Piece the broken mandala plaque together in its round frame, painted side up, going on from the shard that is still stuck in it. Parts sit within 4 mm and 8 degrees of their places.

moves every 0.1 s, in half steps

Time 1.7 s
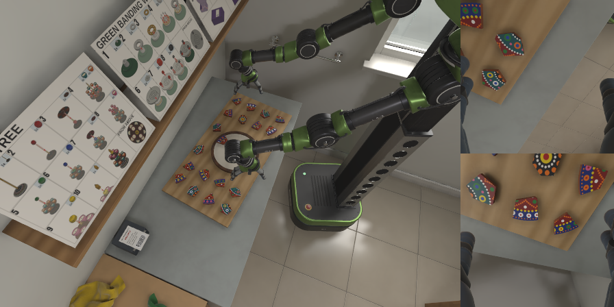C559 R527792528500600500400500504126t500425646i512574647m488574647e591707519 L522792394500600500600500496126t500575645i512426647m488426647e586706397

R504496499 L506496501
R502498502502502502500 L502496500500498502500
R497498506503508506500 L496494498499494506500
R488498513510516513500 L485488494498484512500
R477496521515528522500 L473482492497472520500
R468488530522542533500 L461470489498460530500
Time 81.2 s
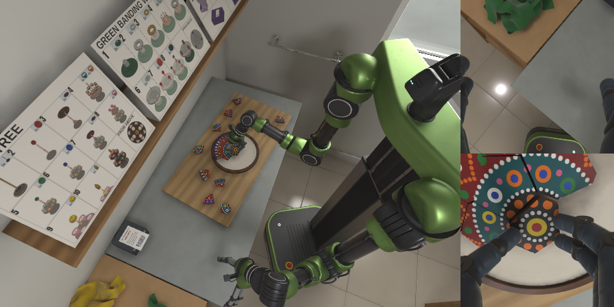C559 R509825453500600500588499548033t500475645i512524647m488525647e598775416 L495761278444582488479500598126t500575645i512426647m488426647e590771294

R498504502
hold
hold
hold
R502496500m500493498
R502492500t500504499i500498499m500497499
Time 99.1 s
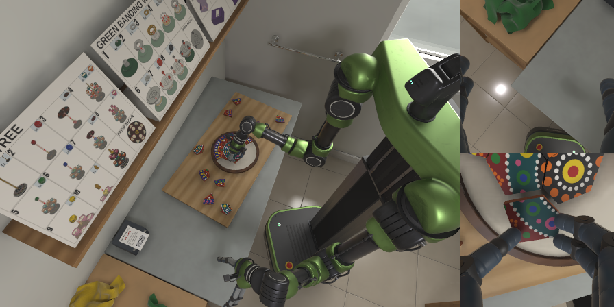C559 R510821437501600501572499569032t500475646i512525647m488524647e601775415 L495761278444582488479500598126t500575645i512426647m488426647e590771294

hold
hold
R500504498
R500508498500498502500
R500514498
R502514500
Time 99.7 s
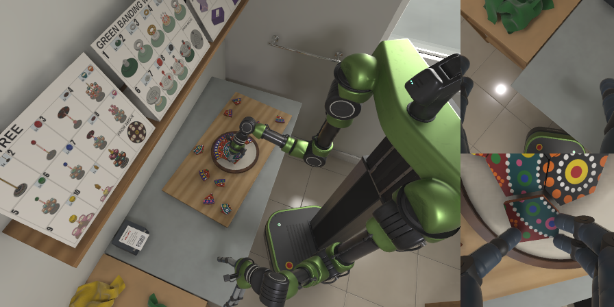C559 R510823437500600501572500570032t500475646i512525647m488524647e601775414 L495761278444582488479500598126t500575645i512426647m488426647e590771294

R502514502
R501510504
R501508504
R501504504
R502504502
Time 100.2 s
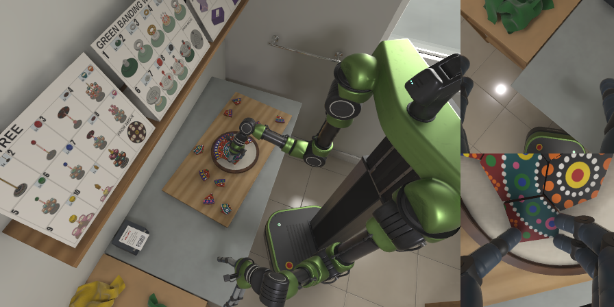C559 R509825438500600501572500570032t500475646i512525647m488524647e601775414 L495761278444582488479500598126t500575645i512426647m488426647e590771294

hold
hold
hold
R502496500t500509497i500493498
R502494500t500503499i500498499m500498499
R502488500t500492500i500508500m500509500
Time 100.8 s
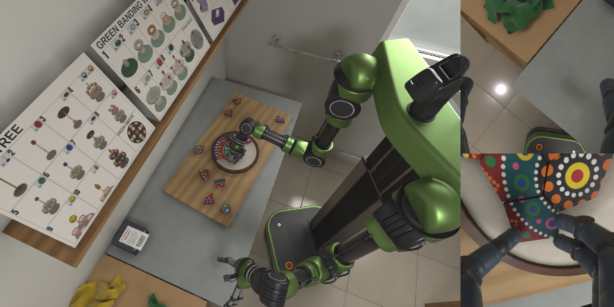C559 R509825438500600501572500570033t500475646i512526647m488524647e601775414 L495761278444582488479500598126t500575645i512426647m488426647e590771294

R500482498t500484500i500515500m500516500
R500480488500496500500t500483500i500515500m500517500
R495482473500490500500t500489500
R491488446500478500500
R485492417500468500500
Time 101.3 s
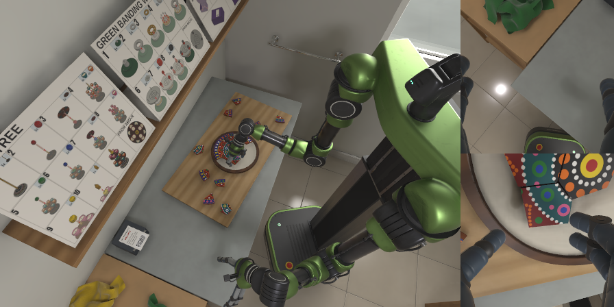C559 R508822432500600501566499575065t500458646i512541647m488541647e601775415 L495761278444582488479500598126t500575645i512426647m488426647e590771294

R475496380500454500500
R471498353498446500500
R467498334498440500500
R466500330498438500500
R466502328498440500500
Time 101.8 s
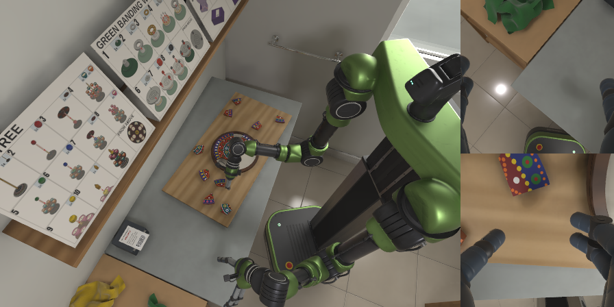C559 R503822403500600501534499594066t500458646i512541647m488541647e595775415 L495761278444582488479500598126t500575645i512426647m488426647e590771294

R465504332498444500500
R471508351498452500500
R476510376498462500500
R483510413498474500500
R489508444498484502500
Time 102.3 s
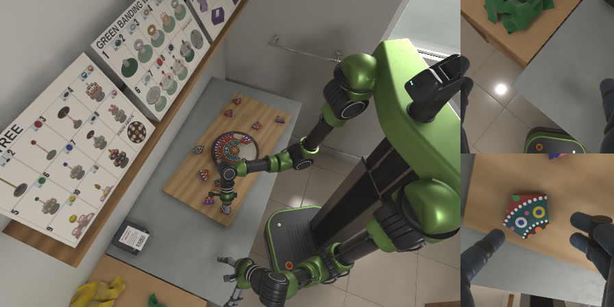C559 R497824372500600502500498600066t500458646i512541647m488541647e581773410 L495761278444582488479500598126t500575645i512426647m488426647e590771294

R496504471498492502500
hold
hold
hold
R500512502498500500500t500504500i500496500m500496500
R500524502t500505500i500495500m500495500
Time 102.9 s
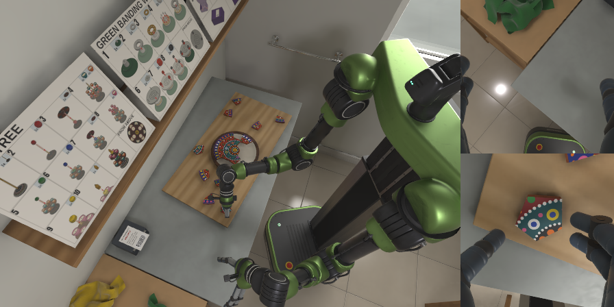C559 R496825368500600501497499600065t500458646i512540647m488541647e579772409 L495761278444582488479500598126t500575645i512426647m488426647e590771294

R500528502t500505500
R500522502t500505500i500495500m500495500
R502512500t500505500i500495500m500495500
R502506500t500505500i500495500m500495500
Rt500505500i500495500m500495500
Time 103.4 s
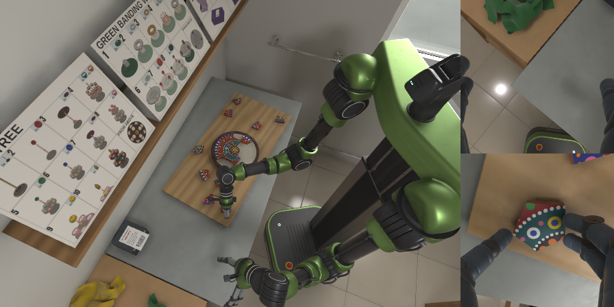C559 R496830368500600500497500600050t500466646i512533647m488533647e579772409 L495761278444582488479500598126t500575645i512426647m488426647e590771294

Rt500505500i500495500m500495500
Rt500505500i500494500m500494500
Rt500506500
Rt500506500i500494500m500494500
Rt500506500i500494500m500494500
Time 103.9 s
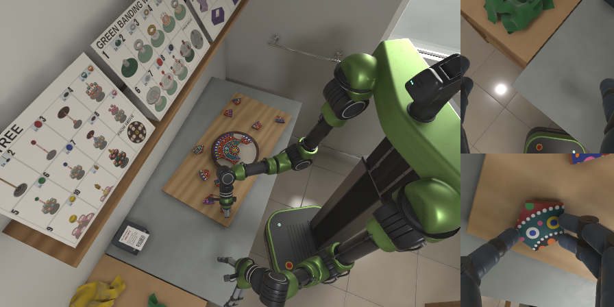C559 R496829369500600501497499600038t500474646i512529647m488529647e579772409 L495761278444582488479500598126t500575645i512426647m488426647e590771294

Rt500506500i500499500m500499500
Rt500504499i500496499m500496499
Rt500507497i500493498m500493498
Rt500509496i500491497m500491497
hold
R502500500i500491498m500491498
R502494500
R502486500
R502474500
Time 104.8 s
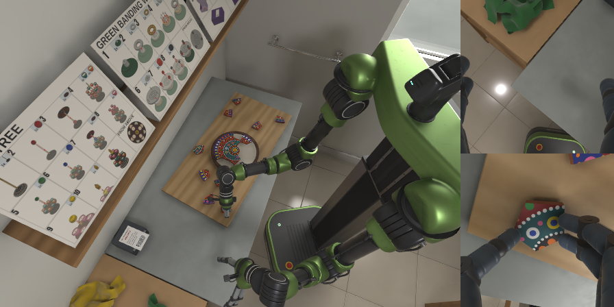C559 R496829368500600500497499600038t500474645i512529647m488529647e579772409 L495761278444582488479500598126t500575645i512426647m488426647e590771294

R502466502
R503462506499496504500
R505462511497490506500
R510466519496480512500
R512472530496468518500
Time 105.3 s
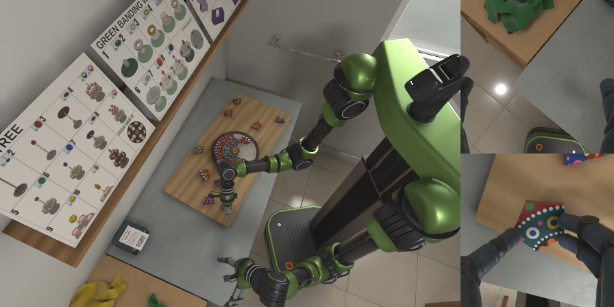C559 R496821370497600499491501600038t500474645i512529647m488529647e580773409 L495761278444582488479500598126t500575645i512426647m488426647e590771294

R516478544496454528500
R519480555498444534500
R522482561503438539500
R522482561507436541500
R522482563513436540500
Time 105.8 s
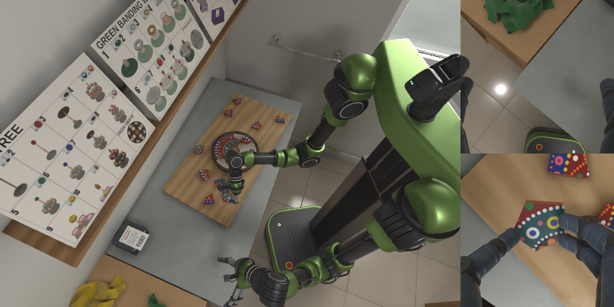C559 R499817381473596492453494588038t500474645i512529647m488529647e591774413 L495761278444582488479500598126t500575645i512426647m488426647e590771294

R522484563519438541500
R522486563525438540500
R524488564532440536500
R522488565536442533500
R522490565540444531500
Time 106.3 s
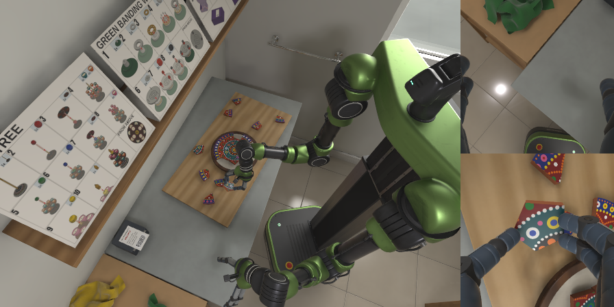C559 R503814394452587490427466559038t500474645i512529647m488529647e603775415 L495761278444582488479500598126t500575645i512426647m488426647e590771294

R521492567545444528500
R523494568549446523500
R521494567554448517500
R521494569557448511500
R519496569558448506500
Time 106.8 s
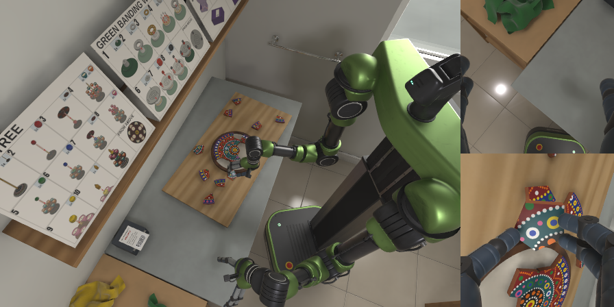C559 R507812410438579497421439503038t500474645i512529647m488529647e612774415 L495761278444582488479500598126t500575645i512426647m488426647e590771294

R521500569559448500500
R519500569558450491500
R519502569556450485500
R517504569553448479500
R519508569548446474500
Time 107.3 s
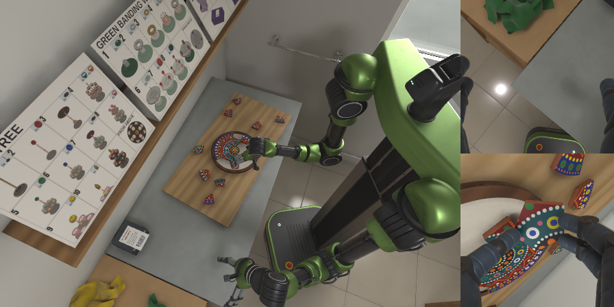C559 R510813424441581505427450454038t500474645i512529647m488529647e615774415 L495761278444582488479500598126t500575645i512426647m488426647e590771294

R517508569545446467500
R517508569539446465500
R515510569533444460500
R515512569527442459500
R515514569520440456500
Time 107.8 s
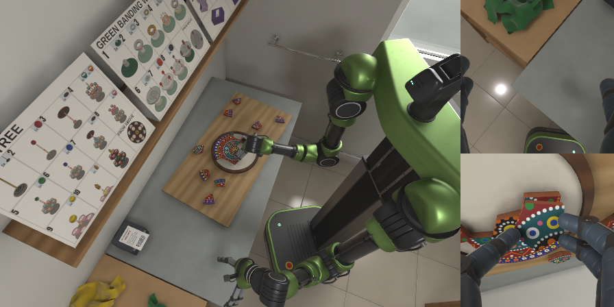C559 R514815439460591510447486416038t500474645i512529647m488529647e612774414 L495761278444582488479500598126t500575645i512426647m488426647e590771294

R516516567514440455500
R516516567506438456500
R516518565501438458500
R515518558496444465500
R512514548493454473500
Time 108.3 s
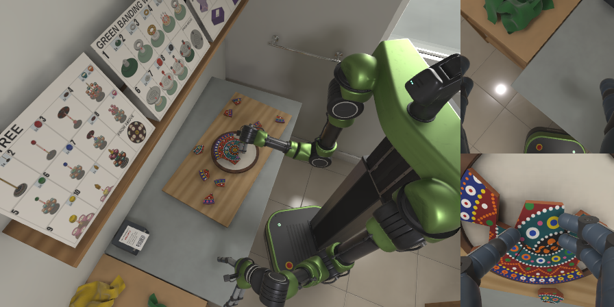C559 R518820455490599503494503400038t500474645i512529647m488529647e605775413 L495761278444582488479500598126t500575645i512426647m488426647e590771294

R508510533494468481500
R505506521496480487500
R505504511
hold
R502498500500498500500
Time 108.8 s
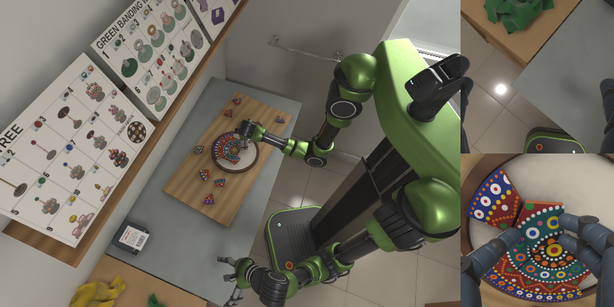C559 R519821460500600499510499400038t500474645i512529647m488529647e602775414 L495761278444582488479500598126t500575645i512426647m488426647e590771294

R502498500
hold
R502500500
R504504499
R506508499
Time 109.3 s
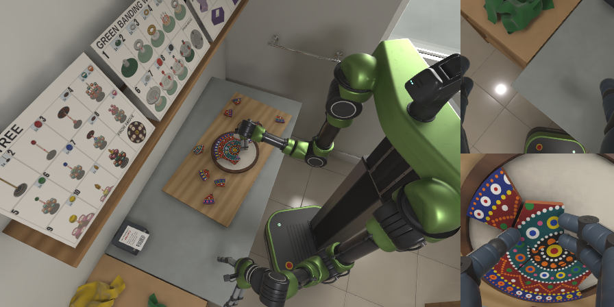C559 R519822460500600499511499401038t500474645i512529647m488529647e602775414 L495761278444582488479500598126t500575645i512426647m488426647e590771294

R506514499
R504516501
R500514502
R497510506
R495506507
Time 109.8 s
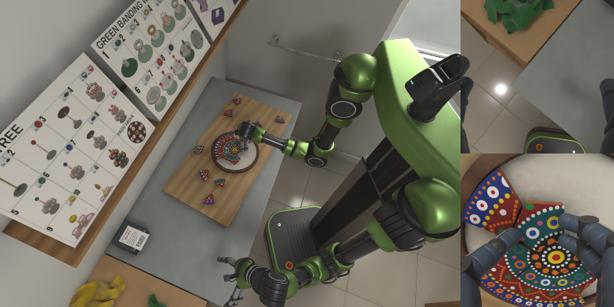C559 R519825460500600499511499401038t500474645i512529647m488529647e602775414 L495761278444582488479500598126t500575645i512426647m488426647e590771294

R495506507
R495502505
R498502504
hold
hold
hold
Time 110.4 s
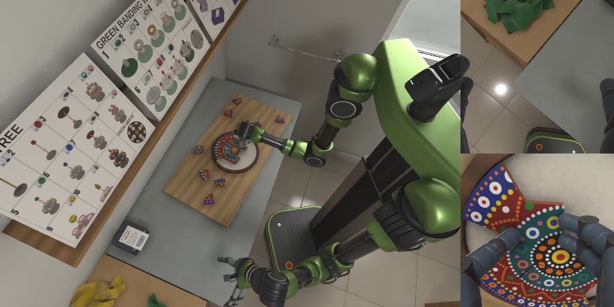C559 R518826461500600499511499401038t500474645i512529647m488529647e601775414 L495761278444582488479500598126t500575645i512426647m488426647e590771294

R502496500
R502492500t500504499i500496499m500496499
R502486500t500494500i500504500m500504500
R500482500t500486500i500510500m500510500
R492480499500498500500t500485500i500511500m500511500
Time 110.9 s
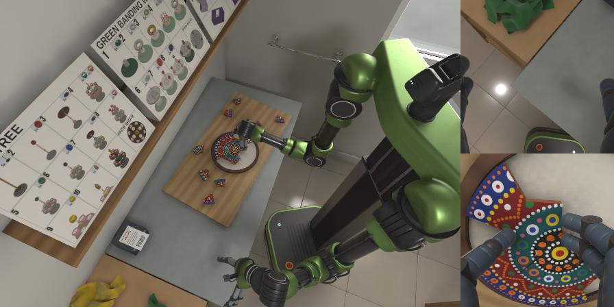C559 R518824461500600499511499401046t500469645i512532647m488532647e601775415 L495761278444582488479500598126t500575645i512426647m488426647e590771294

R478482497500496500500t500490500
R452488496500490500500m500503500
R426494496500482500500t500499500i500501500
R392496496500476500500
R368498495500472500500
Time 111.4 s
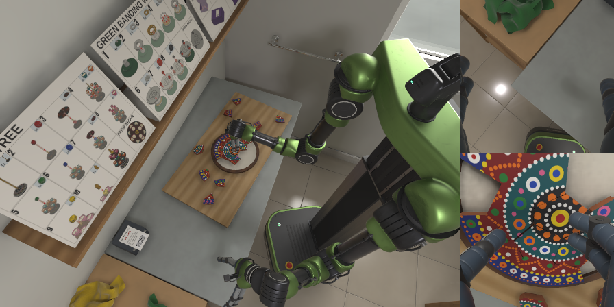C559 R503822460500600500522499402063t500459645i512539647m488539647e591774418 L495761278444582488479500598126t500575645i512426647m488426647e590771294

R352498493500470500500
R348498492500470502500
R348500490500472502500
R354502491500474502500
R370506491500478502500
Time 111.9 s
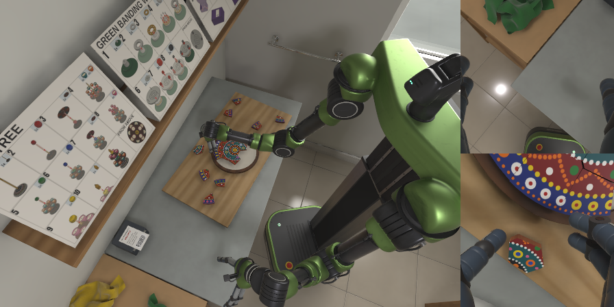C559 R473823458501600500540499408063t500459645i512539647m488539647e564767423 L495761278444582488479500598126t500575645i512426647m488426647e590771294

R394508494500482502500
R426510496500486502500
R452508498
R478504499
R492500499
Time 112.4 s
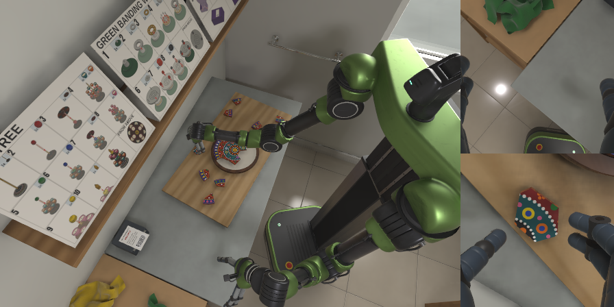C559 R456825457501600499549499413063t500459645i512539647m488539647e549758425 L495761278444582488479500598126t500575645i512426647m488426647e590771294

hold
hold
hold
R502512502t500505500i500495500m500495500
R504522502
R504528502t500505500i500495500m500495500
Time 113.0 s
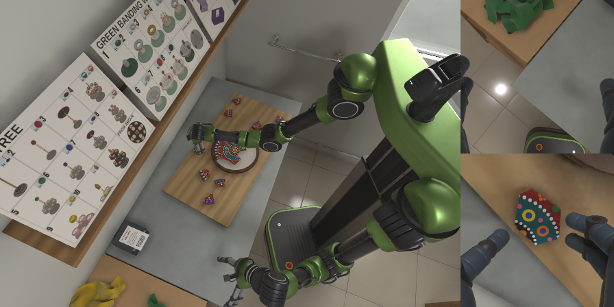C559 R456827457501600499549499413055t500463645i512536647m488536647e548758425 L495761278444582488479500598126t500575645i512426647m488426647e590771294

R504522501t500505500i500495500m500495500
R504512501t500505500i500495500m500495500
R502504500t500505500i500495500m500495500
Rt500505500i500495500m500494500
Rt500505500i500494500m500494500
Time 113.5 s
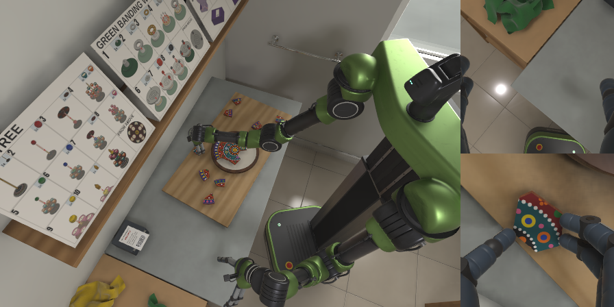C559 R456830457501600499549499413043t500470645i512530647m488529647e548758425 L495761278444582488479500598126t500575645i512426647m488426647e590771294

Rt500501500i500499500m500499500
Rt500503499i500496499m500497499
Rt500507498i500494498m500494498
Rt500508498i500492498m500493498
Rt500507499m500493499
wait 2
R504492501
R504484501
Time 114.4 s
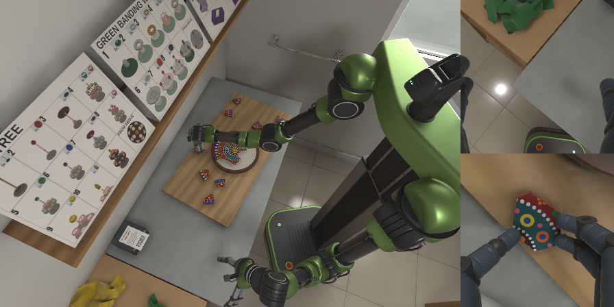C559 R456829457501600499549499413035t500474645i512527646m488525646e548758425 L495761278444582488479500598126t500575645i512426647m488426647e590771294

R502474500
R502466500
R510462497
R523464495
R543472492
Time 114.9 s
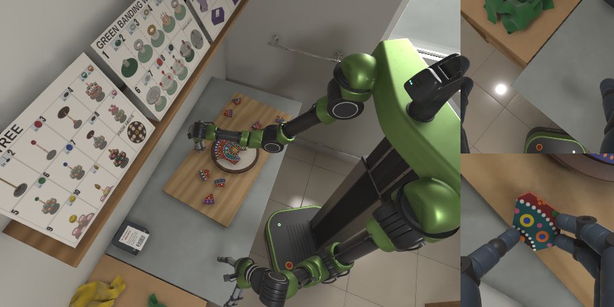C559 R458822457500600500549499413035t500474645i512527646m488525646e551760425 L495761278444582488479500598126t500575645i512426647m488426647e590771294

R564480488
R593490484
R612494478500502500500
R626498476
R628498476500504500500
